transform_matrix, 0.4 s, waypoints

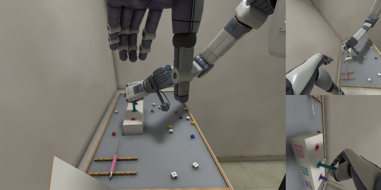R 562 -260 124, 18 -75 -63, 97 25 -2, 1, tips 17 36 124, 16 58 125, 6 44 66, -10 42 59, -21 41 53. L 479 151 363, 11 -23 -97, -40 88 -26, 96, tips 15 12 123, 21 -106 124, 4 -106 125, -13 -107 122, -28 -104 102. Base. Camera 493 349 408, 3 -92 -39, -100 -1 -7
right matrix: -0.171 0.969 0.180 0.562 0.609 0.247 -0.754 -0.260 -0.774 -0.019 -0.632 0.124; gripper: 0.001; thumb: 0.017 0.036 0.124; index: 0.016 0.058 0.125; middle: 0.006 0.044 0.066; ring: -0.010 0.042 0.059; little: -0.021 0.041 0.053
left matrix: -0.910 -0.399 0.109 0.479 -0.414 0.880 -0.233 0.151 -0.003 -0.257 -0.967 0.363; gripper: 0.096; thumb: 0.015 0.012 0.123; index: 0.021 -0.106 0.124; middle: 0.004 -0.106 0.125; ring: -0.013 -0.107 0.122; little: -0.028 -0.104 0.102
base: 0.000 0.000 0.000

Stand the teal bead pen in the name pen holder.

right matrix: -0.170 0.969 0.182 0.561 0.611 0.248 -0.752 -0.260 -0.773 -0.016 -0.634 0.114; gripper: 0.000; thumb: 0.017 0.041 0.123; index: 0.017 0.053 0.123; middle: 0.006 0.045 0.066; ring: -0.010 0.042 0.058; little: -0.021 0.041 0.054
left matrix: -0.910 -0.399 0.109 0.479 -0.414 0.880 -0.233 0.151 -0.003 -0.257 -0.966 0.363
